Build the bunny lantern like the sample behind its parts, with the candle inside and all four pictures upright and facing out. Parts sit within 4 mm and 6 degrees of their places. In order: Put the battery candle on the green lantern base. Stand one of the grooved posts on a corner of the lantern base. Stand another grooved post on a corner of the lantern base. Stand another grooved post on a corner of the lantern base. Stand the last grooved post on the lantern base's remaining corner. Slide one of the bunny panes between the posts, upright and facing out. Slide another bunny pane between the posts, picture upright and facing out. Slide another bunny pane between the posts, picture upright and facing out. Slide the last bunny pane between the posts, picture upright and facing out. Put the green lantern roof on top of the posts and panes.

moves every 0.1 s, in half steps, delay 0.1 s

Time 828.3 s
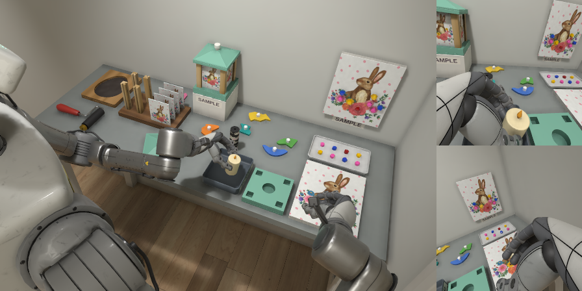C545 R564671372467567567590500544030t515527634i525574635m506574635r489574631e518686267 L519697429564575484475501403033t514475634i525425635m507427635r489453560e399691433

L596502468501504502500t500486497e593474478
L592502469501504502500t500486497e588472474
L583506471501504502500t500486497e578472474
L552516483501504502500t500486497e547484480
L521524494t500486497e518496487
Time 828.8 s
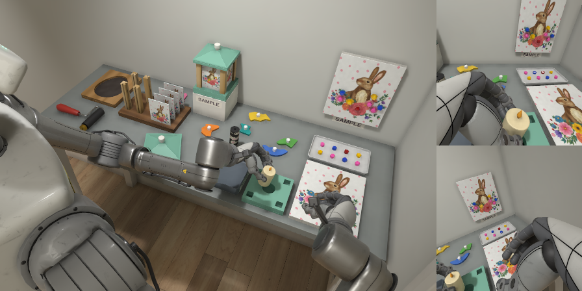C545 R564671372467567567590500544030t515527634i525574635m506574635r489574631e518686267 L545699420561577482470501405033t514475634i525425635m507427635r489453560e424685426

L501516502t500486497
L496504501t500486497
L496500501t500486497
Lt500486497
Lt500486497
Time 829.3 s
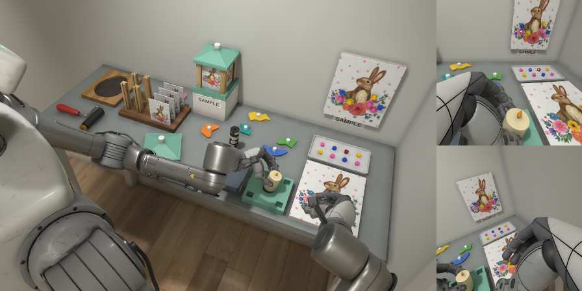C545 R564671372467567567590500544030t515527634i525574635m506574635r489574631e518686267 L548703419560578481469501405033t514475634i525426635m507427635r489453560e425684425

Lt500486497
Lt500486497
L496496501t500486497
Lt500486497
L496498501t500486497
Lt500486497
Lt499486497
L497498500498498501500t499486497
L496498501496498501500t499486497m500505499
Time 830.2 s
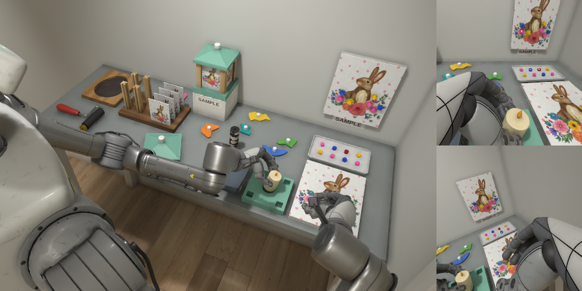C545 R564671372467567567590500544030t515527634i525574635m506574635r489574631e518686267 L547703419560578481469501405033t514475634i525426635m507427635r489453560e425685425

L494498499496498501500t499486497
L493498500496498501500t499486497
L494500499496500501500t499486497
L499506498t499486497
L502508499t499486497
